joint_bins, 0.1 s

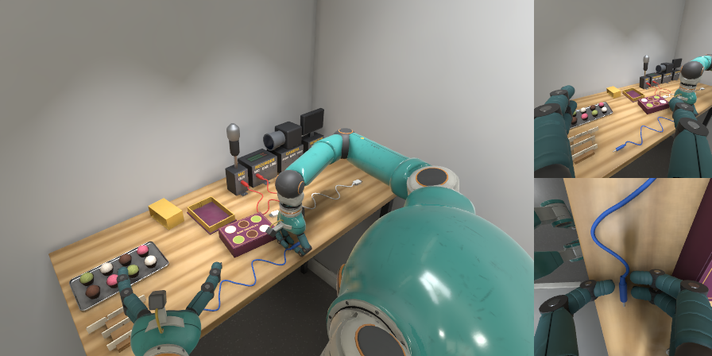R joints 104 53 -69 126 90 -95 107, 376 -90 -1, -2 -8 -100, 98 -19 0, 19, tips 0 -19 129, 12 17 129, -12 17 131. L joints -53 64 80 144 -4 21 -172, 358 301 257, 77 -63 -7, -64 -77 -8, 126, tips 0 75 145, 12 -74 147, -12 -74 147. Torso joints 386. Base. Camera 1 481 669, 54 -66 -53, -78 -62 -2

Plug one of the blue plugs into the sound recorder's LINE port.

128 128 128 129 128 128 129 38 128 128 128 128 128 128 128 128 128 128 128 128 128 128 128 128 255 128 128 128 128 128 128 128 128 128 128 128 128 128
